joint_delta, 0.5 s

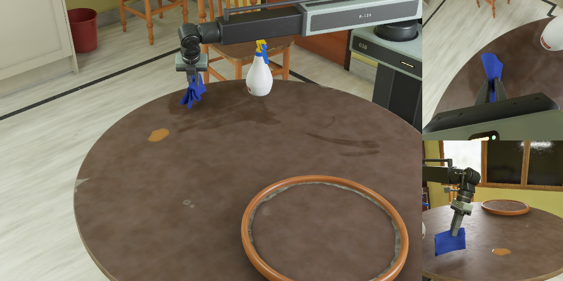R joints 24 266 -21 -96 -73, 709 -391 105, -24 -29 -93, -75 66 -1, 12. Torso joints 603. Camera 1758 1065 1145, -49 -64 -59, -78 63 -3

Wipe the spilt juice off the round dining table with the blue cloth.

R495502538605326494
